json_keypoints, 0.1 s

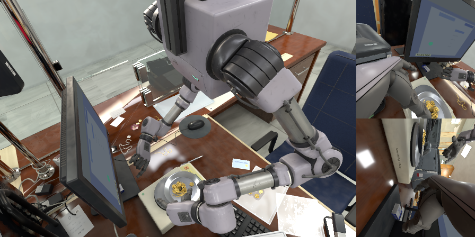R 337 -120 102, 85 4 -53, 3 99 12, 55, tips 15 -1 124, 25 94 126, 5 43 74, -11 40 66, -27 38 59. L 260 171 234, -21 -72 -66, -98 19 10, 72, tips 15 12 123, 26 -105 125, 5 -43 74, -11 -40 66, -27 -37 60. Base. Camera 361 498 955, -30 -65 -70, -86 50 -9
{"right": {"points": [235.7, -124.4, 165.2, 336.4, -157.1, 97.4, 338.6, -82.5, 106.3], "thumb": [15.2, -1.4, 124.3], "index": [24.8, 94.0, 125.9], "middle": [5.0, 43.5, 74.3], "ring": [-11.3, 39.9, 66.0], "little": [-27.1, 37.7, 59.4]}, "left": {"points": [285.8, 257.7, 312.9, 215.8, 180.2, 238.2, 305.1, 162.5, 228.9], "thumb": [15.0, 12.3, 123.0], "index": [25.9, -105.1, 124.6], "middle": [5.0, -43.4, 74.1], "ring": [-11.3, -39.9, 66.3], "little": [-27.0, -37.5, 59.6]}, "base": [0.0, 0.0, 0.000]}

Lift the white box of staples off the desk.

{"right": {"points": [240.6, -123.5, 161.7, 341.4, -153.9, 94.1, 343.4, -83.8, 102.5], "thumb": [15.2, 3.1, 124.3], "index": [24.8, 91.0, 125.9], "middle": [5.0, 43.5, 74.4], "ring": [-11.3, 39.9, 66.1], "little": [-27.1, 37.7, 59.5]}, "left": {"points": [286.0, 257.7, 312.5, 216.0, 180.2, 237.8, 305.1, 162.5, 228.5], "thumb": [15.0, 11.9, 123.1], "index": [25.9, -104.4, 124.4], "middle": [5.0, -43.4, 74.0], "ring": [-11.2, -39.9, 66.2], "little": [-26.7, -37.5, 59.5]}, "base": [-0.1, 0.0, 0.000]}
